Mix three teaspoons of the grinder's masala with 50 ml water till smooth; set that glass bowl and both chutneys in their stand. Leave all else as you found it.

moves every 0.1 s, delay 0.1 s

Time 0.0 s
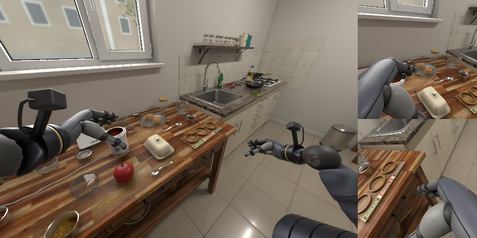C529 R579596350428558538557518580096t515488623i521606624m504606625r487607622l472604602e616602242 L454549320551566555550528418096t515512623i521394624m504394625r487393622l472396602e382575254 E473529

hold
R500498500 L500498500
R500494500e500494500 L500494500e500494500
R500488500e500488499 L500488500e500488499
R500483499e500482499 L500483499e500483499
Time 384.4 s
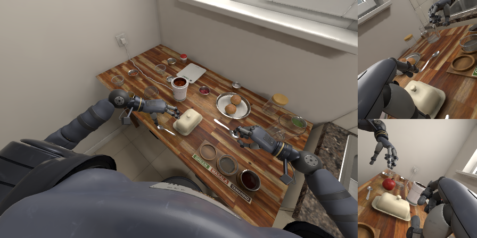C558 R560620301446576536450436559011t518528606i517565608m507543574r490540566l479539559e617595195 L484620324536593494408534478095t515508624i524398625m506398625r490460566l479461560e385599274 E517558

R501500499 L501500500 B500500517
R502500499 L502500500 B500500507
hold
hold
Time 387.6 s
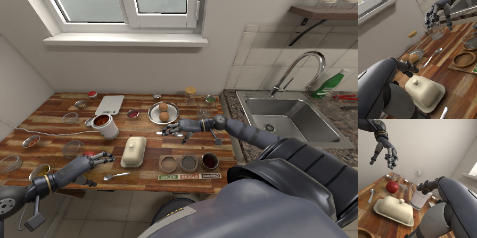C550 R493623323436576487423436507096t515488623i523606624m507606625r490540566l479539559e608598287 L423623285530593521451534420095t515508624i524398625m506398625r490460566l479461560e388602180 E472550

hold
hold
hold
R506495509498502498500
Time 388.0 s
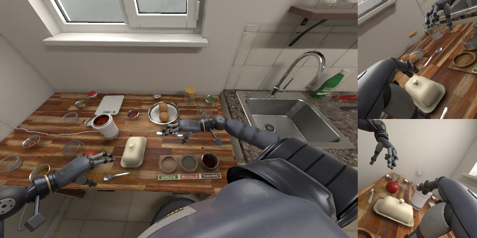C550 R493623323436576487423436507096t515488623i523606624m507606625r490540566l479539559e608598287 L423623285530593521451534420095t515508624i524398625m506398625r490460566l479461560e388602180 E472550

R512490519496505495500
R520486530495508492500
R525484537493510489500
R527486540492511489500e513455521
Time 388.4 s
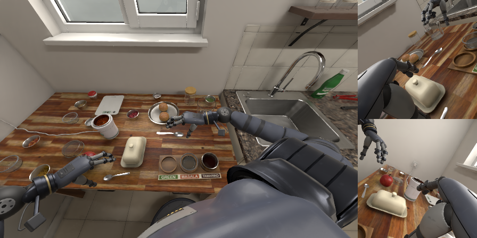C550 R498620330440579488420442515096t515488623i523606624m507606625r490540566l479539559e611590291 L423623285530593521451534420095t515508624i524398625m506398625r490460566l479461560e388602180 E472550

R527490541492512490500
R526495540493513490500
R526498539493514490500
R526500539493515491500
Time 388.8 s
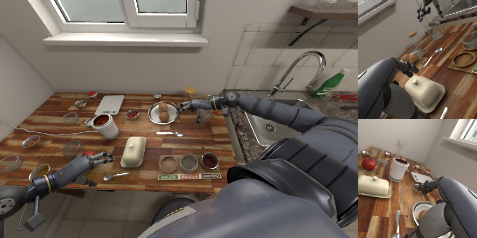C550 R511615350453587488417460538096t515488623i523606624m507606625r490540566l479539559e615573299 L423623285530593521451534420095t515508624i524398625m506398625r490460566l479461560e388602180 E472550

R526500539494515492500
R525500538495516492500
R525499536495517493500
R525499535495517494500
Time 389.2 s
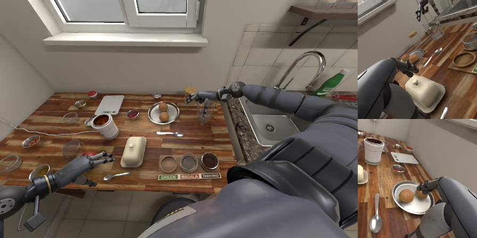C550 R523615367461591489424475560096t515488623i523606624m507606625r490540566l479539559e615564303 L423623285530593521451534420095t515508624i524398625m506398625r490460566l479461560e388602180 E472550

R524500535495517494500
R523500535496517495500
R523500534497518496500
R523500533497518497500
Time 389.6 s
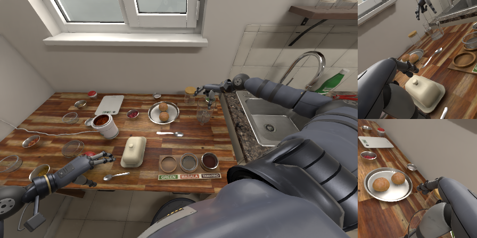C550 R534615382465593492441485579096t515488623i523606624m507606625r490540566l479539559e614564305 L423623285530593521451534420095t515508624i524398625m506398625r490460566l479461560e388602180 E472550

R523500533497518497500
R523500532498518497500
R522500531499519498500
R522500531499519498500
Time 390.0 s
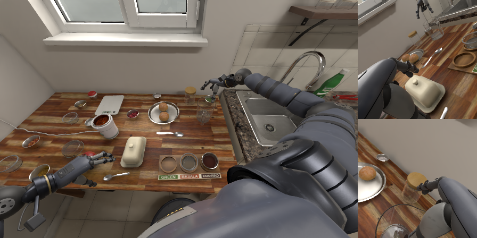C550 R542615395467594497461490591096t515488623i523606624m507606625r490540566l479539559e611567307 L423623285530593521451534420095t515508624i524398625m506398625r490460566l479461560e388602180 E472550

R521500531499519499500
R521502530500519500500
R521506529501518500500
R521510529501518500500
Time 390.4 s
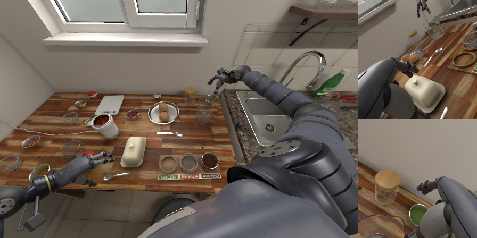C550 R552616408468595504488492599096t515488623i523606624m507606625r490540566l479539559e607572311 L423623285530593521451534420095t515508624i524398625m506398625r490460566l479461560e388602180 E472550

R520514529501519500500
R519521529502519500500
R518527527502517501500
R513533519502512501500
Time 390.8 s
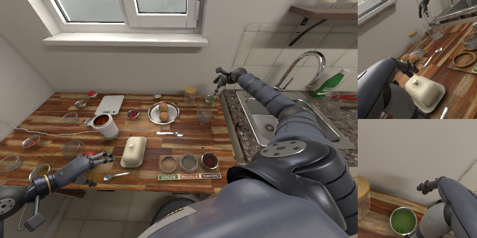C550 R561622422470594514516490598096t515488623i523606624m507606625r490540566l479539559e600579315 L423623285530593521451534420095t515508624i524398625m506398625r490460566l479461560e388602180 E472550

R508536511502507500500
R504534504501503499500
R501528500
R500516499
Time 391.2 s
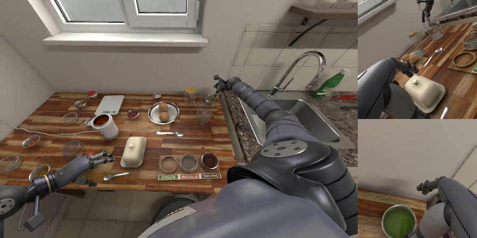C550 R565638428472594520528489595096t515488623i523606624m507606625r490540566l479539559e593587317 L423623285530593521451534420095t515508624i524398625m506398625r490460566l479461560e388602180 E472550

hold
R500500500
hold
hold
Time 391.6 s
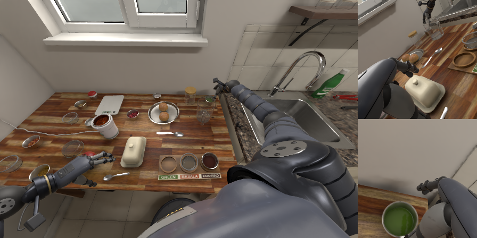C550 R565640427472594520528488595096t515488623i523606624m507606625r490540566l479539559e592588317 L423623285530593521451534420095t515508624i524398625m506398625r490460566l479461560e388602180 E472550

hold
hold
R499499500
hold
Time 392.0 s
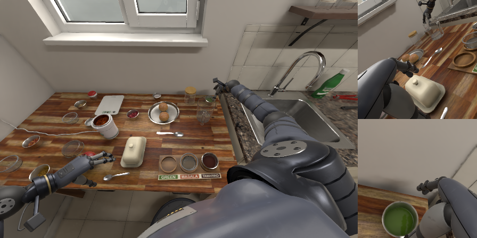C550 R565640427472594520528488595096t515488623i523606624m507606625r490540566l479539559e592588317 L423623285530593521451534420095t515508624i524398625m506398625r490460566l479461560e388602180 E472550

hold
R500500500
hold
hold
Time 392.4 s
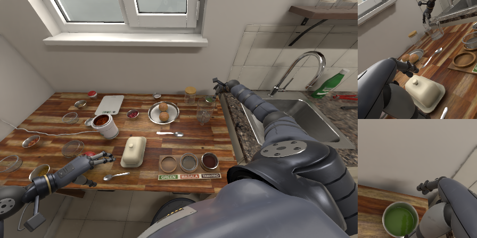C550 R565640428472594520528488595096t515488623i523606624m507606625r490540566l479539559e592588317 L423623285530593521451534420095t515508624i524398625m506398625r490460566l479461560e388602180 E472550

hold
hold
hold
hold
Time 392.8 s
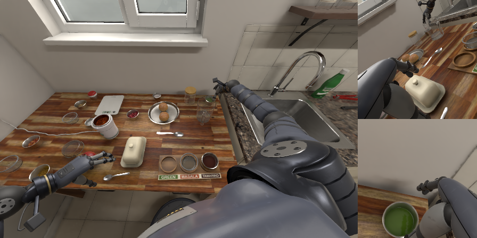C550 R565640428472594520528488595096t515488623i523606624m507606625r490540566l479539559e592588317 L423623285530593521451534420095t515508624i524398625m506398625r490460566l479461560e388602180 E472550

hold
hold
hold
hold
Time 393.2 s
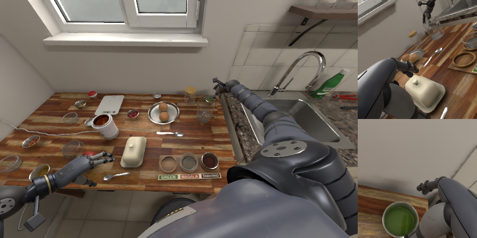C550 R565640428472594520528488595096t515488623i523606624m507606625r490540566l479539559e592588317 L423623285530593521451534420095t515508624i524398625m506398625r490460566l479461560e388602180 E472550

hold
hold
hold
hold
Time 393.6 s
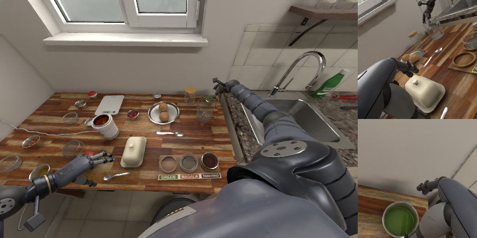C550 R565640428472594520528488595096t515488623i523606624m507606625r490540566l479539559e592588317 L423623285530593521451534420095t515508624i524398625m506398625r490460566l479461560e388602180 E472550

hold
hold
hold
hold
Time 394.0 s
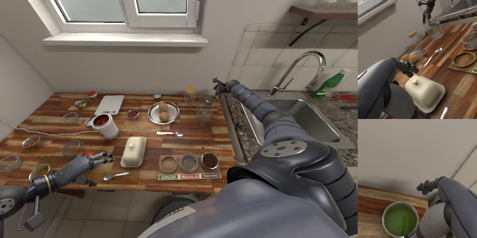C550 R565640428472594520528488595096t515488623i523606624m507606625r490540566l479539559e592588317 L423623285530593521451534420095t515508624i524398625m506398625r490460566l479461560e388602180 E472550

hold
hold
hold
hold
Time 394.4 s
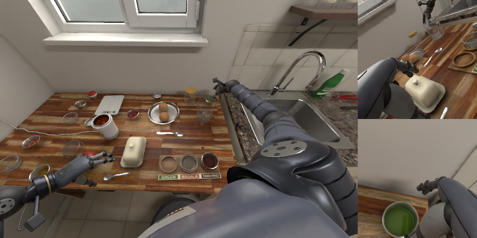C550 R565640428472594520528488595096t515488623i523606624m507606625r490540566l479539559e592588317 L423623285530593521451534420095t515508624i524398625m506398625r490460566l479461560e388602180 E472550

hold
hold
hold
hold
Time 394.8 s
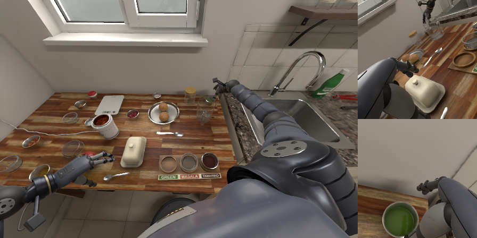C550 R565640428472594520528488595096t515488623i523606624m507606625r490540566l479539559e592588317 L423623285530593521451534420095t515508624i524398625m506398625r490460566l479461560e388602180 E472550

hold
hold
hold
hold
